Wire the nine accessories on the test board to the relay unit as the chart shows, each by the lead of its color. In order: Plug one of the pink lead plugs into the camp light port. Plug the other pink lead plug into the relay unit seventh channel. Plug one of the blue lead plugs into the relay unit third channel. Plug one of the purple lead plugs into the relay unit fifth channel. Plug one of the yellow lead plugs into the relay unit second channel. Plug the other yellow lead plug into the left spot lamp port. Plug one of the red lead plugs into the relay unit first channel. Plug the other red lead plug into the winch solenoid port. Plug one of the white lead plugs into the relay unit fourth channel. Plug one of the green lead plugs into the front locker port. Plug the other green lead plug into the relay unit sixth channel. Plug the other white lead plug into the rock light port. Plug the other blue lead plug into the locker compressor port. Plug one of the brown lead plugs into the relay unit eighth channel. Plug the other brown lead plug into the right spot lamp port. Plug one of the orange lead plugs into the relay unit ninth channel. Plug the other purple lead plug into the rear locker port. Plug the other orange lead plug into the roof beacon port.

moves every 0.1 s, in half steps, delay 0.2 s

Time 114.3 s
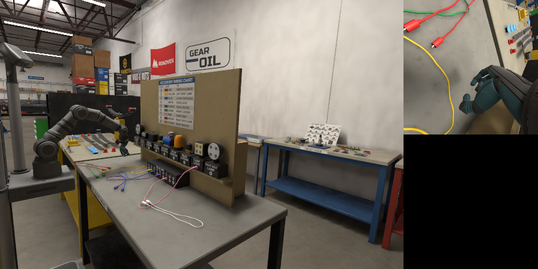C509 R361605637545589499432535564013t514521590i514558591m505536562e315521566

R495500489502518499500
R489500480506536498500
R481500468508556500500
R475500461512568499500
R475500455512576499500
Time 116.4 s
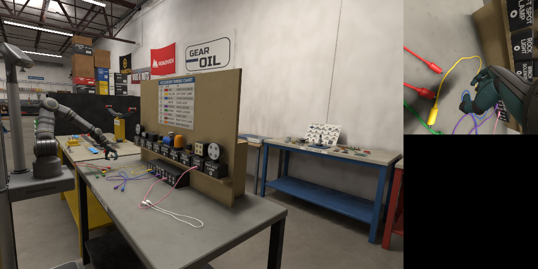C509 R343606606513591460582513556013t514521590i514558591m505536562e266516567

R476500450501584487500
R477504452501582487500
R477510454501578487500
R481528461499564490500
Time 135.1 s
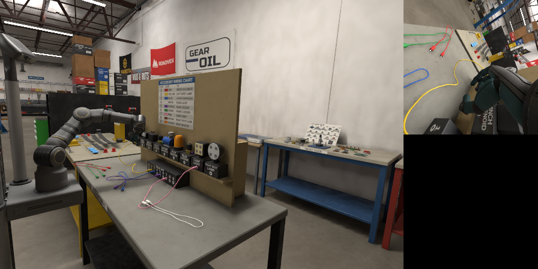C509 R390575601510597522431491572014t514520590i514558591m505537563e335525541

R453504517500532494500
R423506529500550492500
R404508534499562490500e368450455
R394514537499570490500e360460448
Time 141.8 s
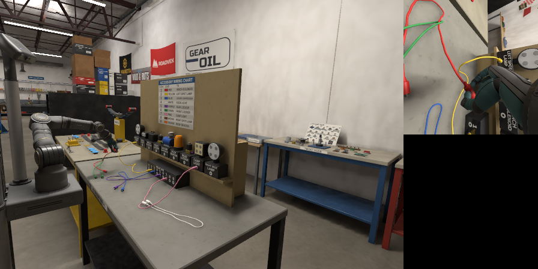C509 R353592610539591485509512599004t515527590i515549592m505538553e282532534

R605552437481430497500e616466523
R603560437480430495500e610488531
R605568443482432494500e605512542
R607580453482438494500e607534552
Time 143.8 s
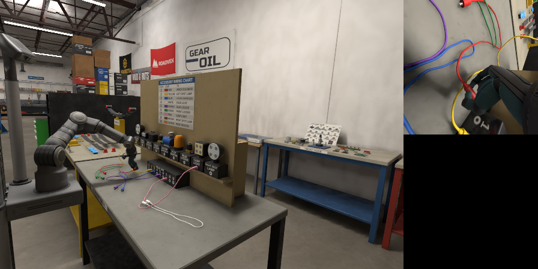C509 R391617595549587500440534573003t514527590i515549592m505538553e323531548

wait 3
R513502501494500508500
R527506501489502513500t501509497i502489493
R545508507483504521500
R557510512481504524500
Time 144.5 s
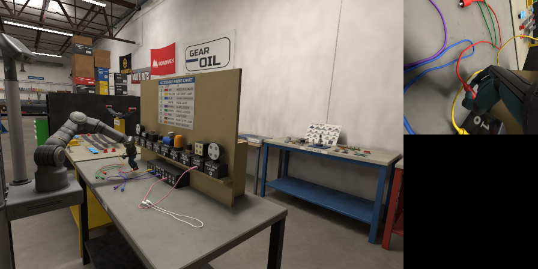C509 R391617595549587499440534572003t514528590i515549592m505538553e323532548

R561508519484504519500
R558506524
R541504520
hold
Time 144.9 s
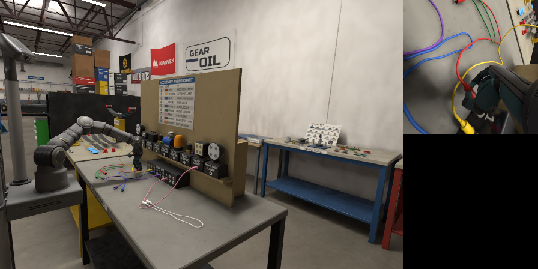C509 R398618597539591491438534570003t514527590i515549592m505538553e333539552

hold
R504498501
hold
hold
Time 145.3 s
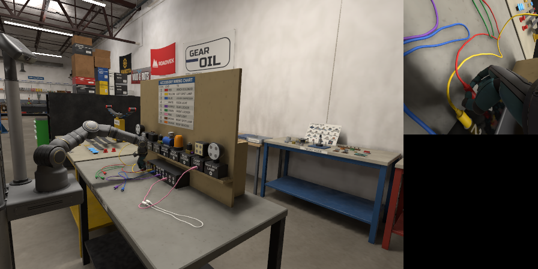C509 R403619599537592488437534570003t514527590i515549592m505538553e339544552

hold
hold
hold
hold
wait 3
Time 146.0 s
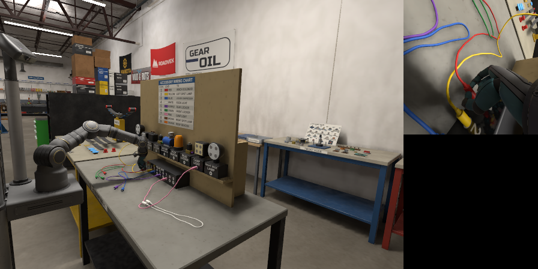C509 R403619600538592489438534570003t514527590i515549592m505538553e339544552

R505500505
R511502510
R516502512
R518502512
R518500512
R517498510
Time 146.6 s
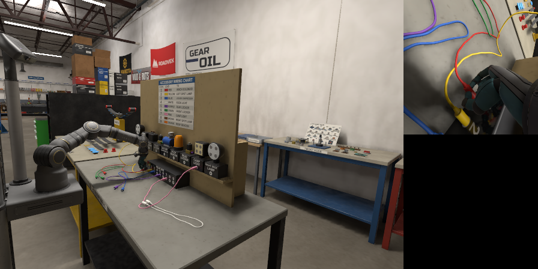C509 R404619601537592488438534570003t514527590i515549592m505538553e340545552

R515498508
R515498508
R517498508
R517498508
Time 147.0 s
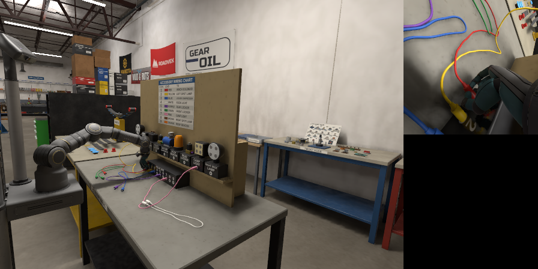C509 R406619602537592488438534570003t514527590i515549592m505538553e343548552

R517500508
R517500508
R516500506
hold
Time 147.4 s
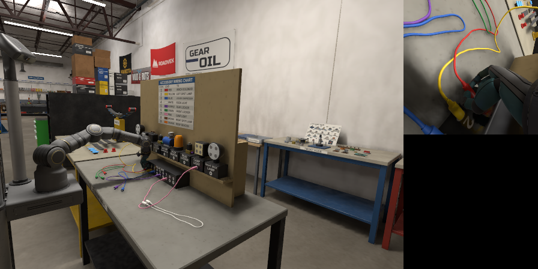C509 R407619603537592489437534570003t516527590i515549592m505538553e345549552

hold
hold
hold
R511496503t498514493i503485489
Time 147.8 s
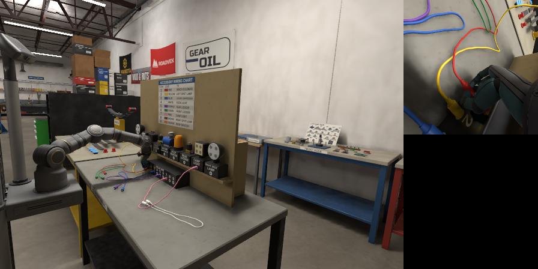C509 R408619604537592489437534570003t517527590i516549592m505538553e346550552

R514494505t499517491i504483487
R516494506t499518491i504481487
R516494506
R514496505t499518490
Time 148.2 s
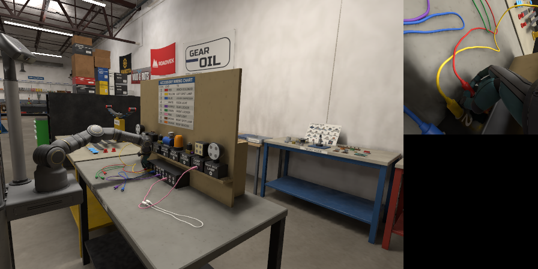C509 R408619604537592489437534570003t517527590i516549592m505538553e346550552

hold
hold
hold
Rt500518489i504482487m501500500
hold
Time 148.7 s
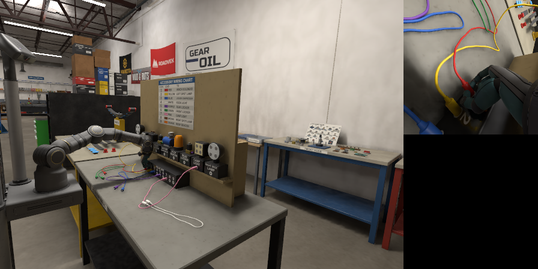C509 R409619604537592489437534570003t517528591i515549592m505538553e347551551

hold
R508498500
R505498497t500514492i503485491
R503498495t500505498i501494498
Rt500499500i500501500e495500503
Rt500498500
Rt500498500i500502500
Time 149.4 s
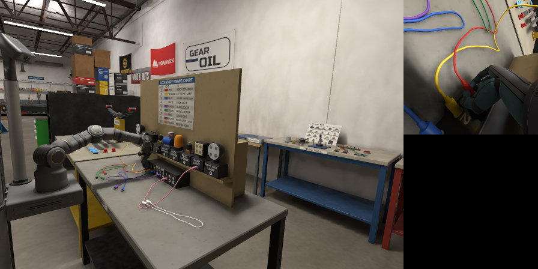C509 R409619604538592489437534570003t517528591i515549592m505538553e346550551

Rt500497500i500502500
Rt499494500i499507499m500499501
Rt498494501i499509499m500500502
R504498499t498497500i499506499m500499505
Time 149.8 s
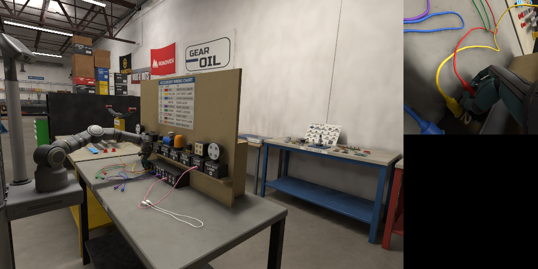C509 R409619604538592489437534570007t517525591i515552592m505538553e346550552

Rt498499500m500499509
Ri500499500m500499509
Rm500501507
Rm500501506
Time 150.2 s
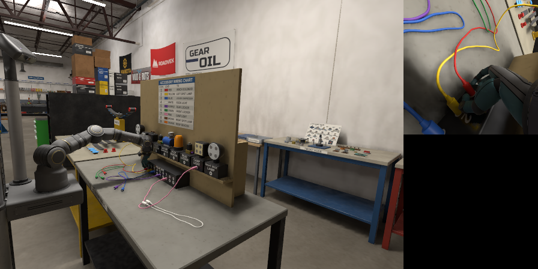C509 R409618604538592489437534570014t515521591i514559591m505536558e346550552

Rm500502505
hold
Rm500501503
hold
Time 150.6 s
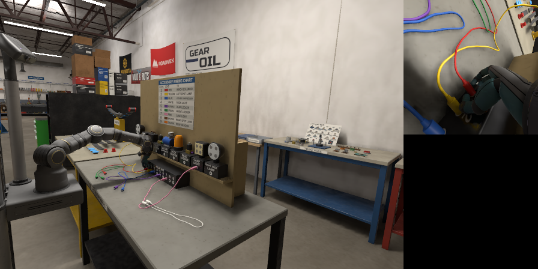C509 R409618604537592489437534570014t514520591i514558591m505536565e346550552

Rm500501501
Rm500501501e512490493
R502500501m500501500e523478484
Rm500501500e530468473
Rm500501499e535466468
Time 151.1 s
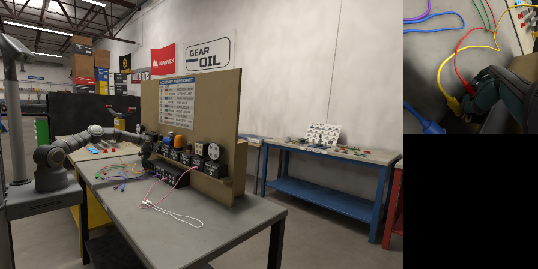C509 R409619604537592489437534570014t514520591i514558591m505536566e346550552

Rm500501498e538468465
Re540472462
Rm500500498e542478464
Rm500500498e542482462
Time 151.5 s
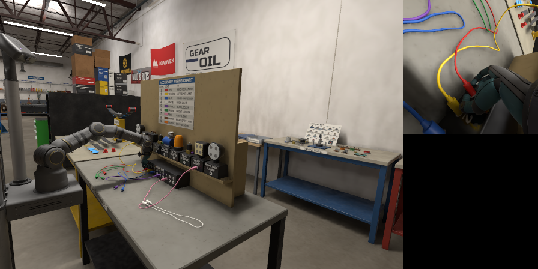C509 R409619604537592489437534570014t514520591i514558591m505537564e350545547

Rm500500498e542488464
R502494501m500500498e540490462
R494474500e526478466
R483450498m500499499
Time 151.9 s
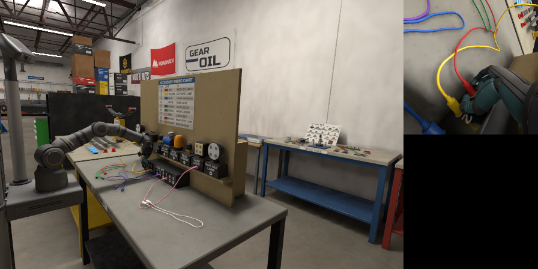C509 R409619604537592489437534570015t514520591i514558591m505538562e356542542

R465422487
R449406472m500499500
R435394457501504502500m500500501
R425392452502510501500m500500501
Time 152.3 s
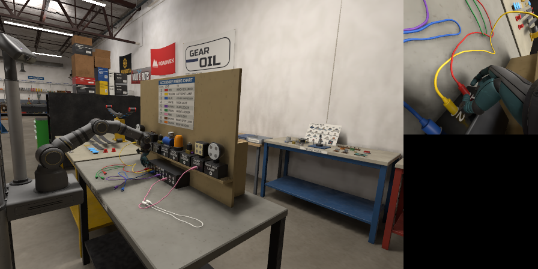C509 R406612603538592489438534570014t514520591i514558591m505537561e358537537

R418414466506528500500
R418444487512548499500
R421474507516564498500
R426492518518572497500
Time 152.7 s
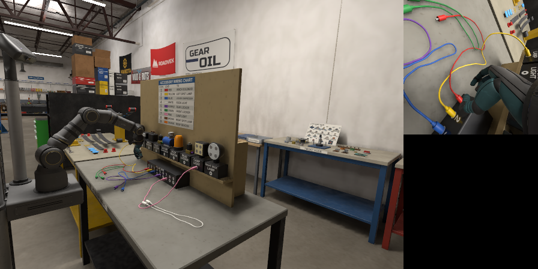C509 R396597597537592488443533575014t514520591i514558591m505537562e350522529

R427502522517574495500
R427506520517576495500
R421508513519576493500
R417508506518576491500
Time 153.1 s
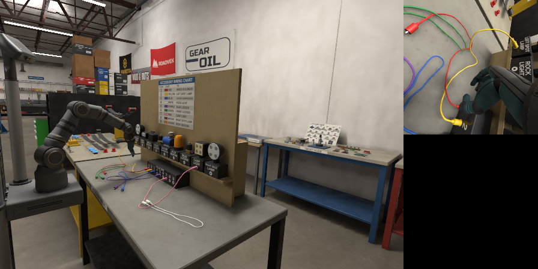C509 R384596599534593483474527593014t514520591i514558591m505537562e339514525

R410508497518576489500
R406510490517576487500
R400510481515576488500
R396510474515576486500e375508496
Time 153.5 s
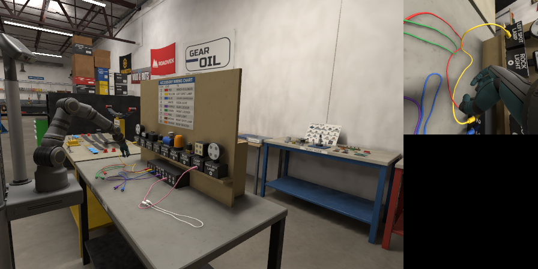C509 R372597600531593478513519597014t514520591i514558591m505537562e327511524

R392510469514578484500e372516495
R393512462511578480500e372526495
R397526463511574480500e378540502
R406548465509568481500
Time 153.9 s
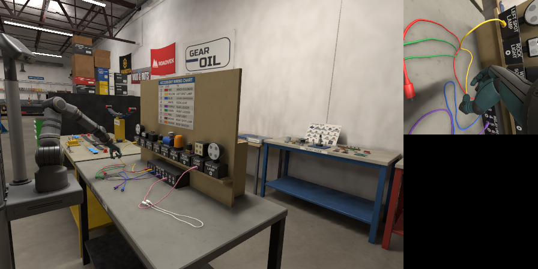C509 R356600595527592473550511586014t514520591i514558591m505537562e310511523

R431566473507550486500
R458572482
R482556488
R494534493502506499500
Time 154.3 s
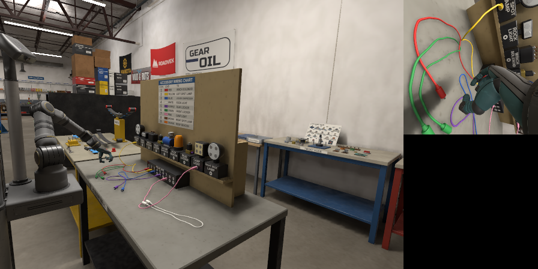C509 R343606590526591469575501566014t514520591i514558591m505537562e293517524

hold
hold
R502502499
hold
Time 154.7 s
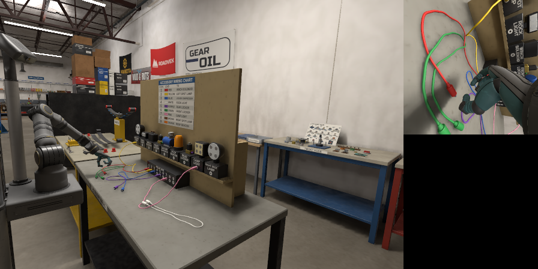C509 R341612589525591469578500562014t514520591i514558591m505537562e288521526

R502502499
R502520499498498501500
R500540500
R500554500
R502556499500498500500
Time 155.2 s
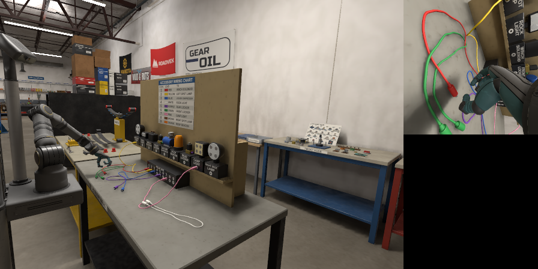C509 R341614589525591468578500563014t514520591i514558591m505537562e287523528

R501550498
R501544498
R501532498
hold
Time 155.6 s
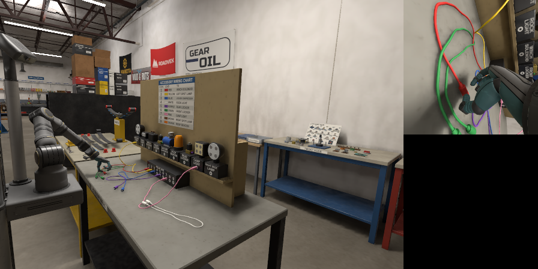C509 R341621589526591468578500563014t514520591i514558591m505537562e286526531

R502508499
Rt500502500i500498500
Rt500505500i500495500
hold
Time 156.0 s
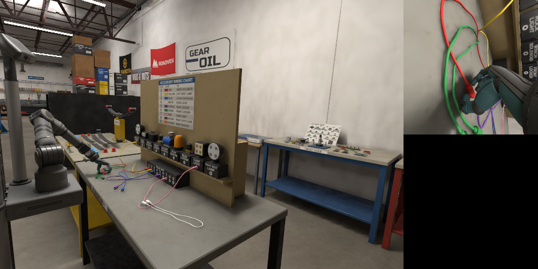C509 R341625589526591468577500563014t514521591i514558591m505537562e285529532

Ri500495500
Rt500502500i500495500
Ri501495500
Rt500502500i501495500
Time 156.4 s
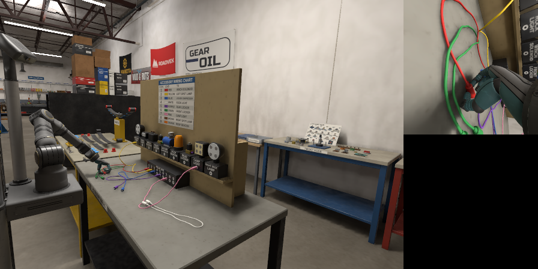C509 R341625589526591468577500563007t515525591i515553592m505537562e285529532

Rt500499499i500498499
Rt501504497i501496497m500500498
Rt501508496i501492495m500500497
Rt501510495i502492495
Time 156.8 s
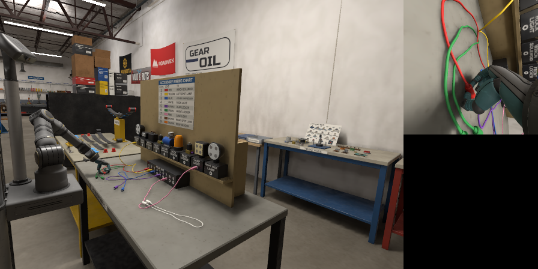C509 R341625589526591468577500563005t514525590i515550591m505537562e285529532

Rt501510496i502491496m500500497
hold
Ri501490496m500500497
Ri500490495
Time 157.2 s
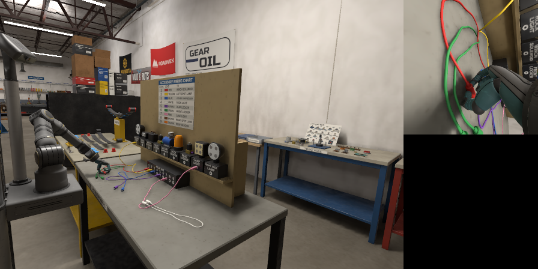C509 R341625589526591468577500563003t515527589i517549591m505537559e285529532

hold
Rm500500498
hold
R502496499
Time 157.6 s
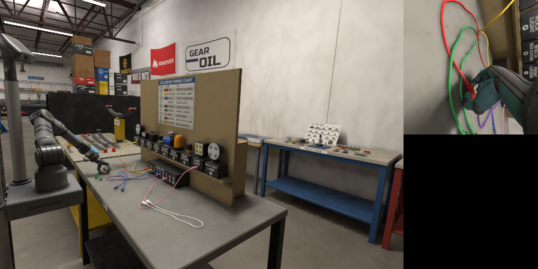C509 R341625589526591468577500563003t515527590i515549592m505537555e285529532

R502478499t501510496i502490494m500500498
R502454499
R502424499
R502398499
R504374499
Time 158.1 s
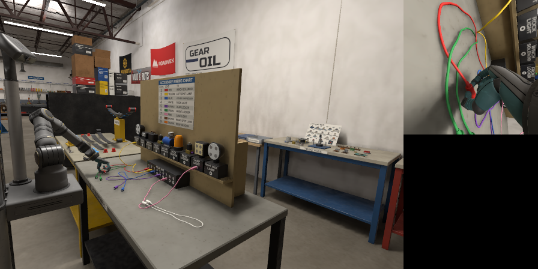C509 R341620589526591469577500563003t514527590i515549591m505537553e286526530

R504358499500498500500
R514354505500490500500
R525358516500480500500
R546384531502464499500
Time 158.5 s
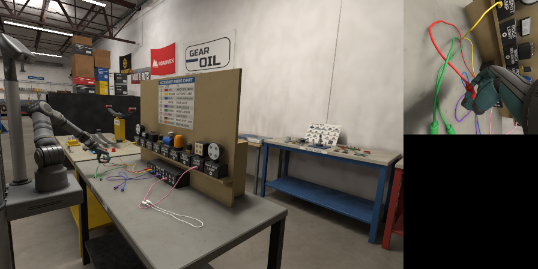C509 R341603590526592469577500564003t514527590i515549591m505537553e290518523

R562414546504450499500
R574444553504438499500
R578460558504432499500
R577468556506430498500
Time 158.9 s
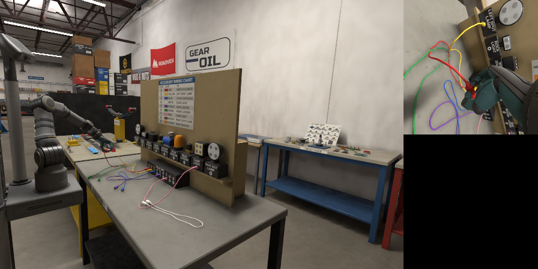C509 R347586595531592475564499577003t514527590i515549591m505537553e300510515

R576472552506428498500
R574476544506430498500
R570478537506430500500
R568478529508432500500
